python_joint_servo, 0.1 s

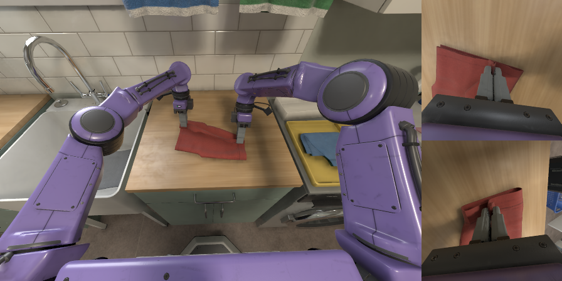R joints 127 2 19 73 21 -94 -39, 513 -137 72, -42 6 -91, -90 10 42, 8. L joints 100 4 62 38 -19 -115 -28, 615 102 72, -22 3 -97, 97 -10 -22, 6. Torso joints 707. Base. Head -2 52. Camera 126 -3 566, 62 -2 -79, -3 -100 0
right.servo_j([2.208, 0.033, 0.333, 1.277, 0.362, -1.648, -0.676])
right.gripper.move(0.008)
left.servo_j([1.750, 0.064, 1.074, 0.666, -0.325, -2.005, -0.492])
left.gripper.move(0.006)
torso.move(0.707)
base.move(0.000, 0.000, 0.000)
head.move(-0.034, 0.907)

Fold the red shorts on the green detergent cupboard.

right.servo_j([2.204, 0.034, 0.334, 1.271, 0.363, -1.651, -0.677])
right.gripper.move(0.007)
left.servo_j([1.749, 0.063, 1.073, 0.664, -0.329, -2.001, -0.495])
left.gripper.move(0.007)
